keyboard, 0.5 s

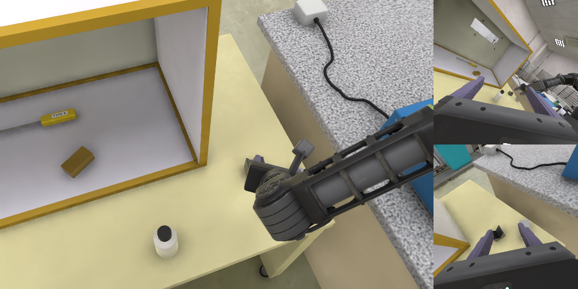R 165 677 357, 16 74 65, 97 1 -24, 65. L -209 507 -65, 24 7 97, 89 -42 -18, 110. Camera 771, 6 86 51, 100 -7 0

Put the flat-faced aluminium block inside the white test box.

R> d40 f23 s29 k1 e9
